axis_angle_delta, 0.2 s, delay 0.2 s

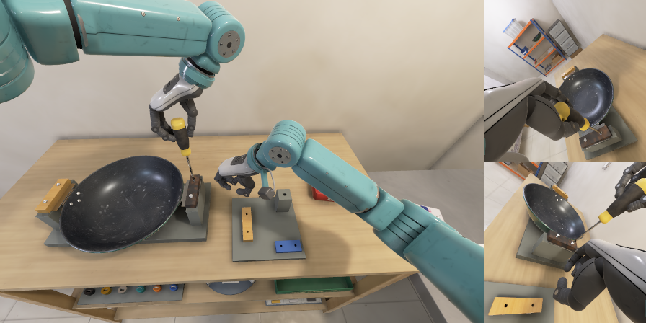R 457 0 141, 0 0 -100, 49 87 0, 6, tips 17 32 106, 18 63 108, 6 43 75. L 514 121 297, 0 0 -100, 17 -99 0, 23, tips 16 -26 125, 24 -64 125, 6 -63 125. Base. Head -3 46. Camera 145 -4 575, 70 -4 -72, -5 -100 0

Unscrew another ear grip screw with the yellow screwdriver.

right position: 0.0 0.0 0.1; gripper: 0.6; thumb: 0.0 -0.1 0.0; index: 0.0 0.0 0.0; middle: 0.0 0.0 0.0
left position: 0.1 -0.1 0.6; rotation: 0.00 0.00 -1.00 29.6; gripper: 0.8; thumb: 0.3 -2.1 -0.6; index: -0.2 1.3 -0.4; middle: 0.0 0.8 -0.3
